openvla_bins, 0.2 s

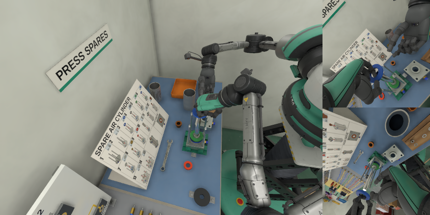R 177 -51 680, -25 77 -59, 12 63 77, 12, tips 15 28 124, 15 66 125, 7 43 74, -10 40 66, -22 39 60. L 175 31 608, 9 67 73, 86 31 -40, 3, tips 17 -34 106, 19 -59 108, 6 -45 63, -10 -42 56, -22 -42 51. Base. Camera 729, -10 -67 -74

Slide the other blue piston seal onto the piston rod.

124 138 118 128 128 128 33 128 128 128 128 128 128 128 128 128 128 128 128 128 128 128 128 129 129 128 128 128 0 128 128 128 128 128 128 128 128 128 128 128 128 128 128 128 128 128 128
